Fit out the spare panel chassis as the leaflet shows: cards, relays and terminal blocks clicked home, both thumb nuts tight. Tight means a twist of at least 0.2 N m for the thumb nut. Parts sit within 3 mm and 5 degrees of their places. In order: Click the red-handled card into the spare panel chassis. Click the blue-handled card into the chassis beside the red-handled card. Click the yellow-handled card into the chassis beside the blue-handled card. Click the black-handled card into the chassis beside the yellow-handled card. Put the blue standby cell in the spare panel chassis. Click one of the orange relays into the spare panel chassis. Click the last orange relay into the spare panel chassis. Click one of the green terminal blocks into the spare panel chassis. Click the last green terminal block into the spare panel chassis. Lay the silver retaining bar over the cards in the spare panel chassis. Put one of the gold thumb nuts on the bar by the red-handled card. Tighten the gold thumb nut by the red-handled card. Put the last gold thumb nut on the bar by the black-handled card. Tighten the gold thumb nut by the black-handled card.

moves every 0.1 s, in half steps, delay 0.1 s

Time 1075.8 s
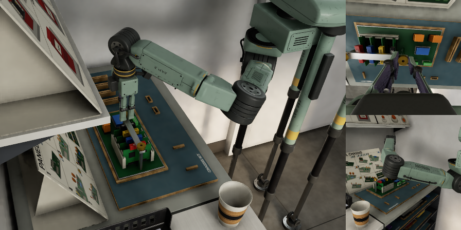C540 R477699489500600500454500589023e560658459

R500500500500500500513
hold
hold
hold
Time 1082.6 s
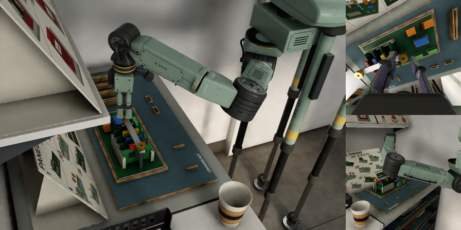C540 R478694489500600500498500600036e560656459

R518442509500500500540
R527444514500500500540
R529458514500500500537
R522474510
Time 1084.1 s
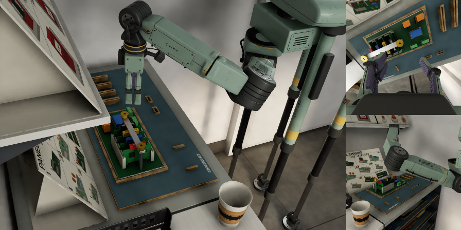C540 R484680492500600500498500600080e564648461

done
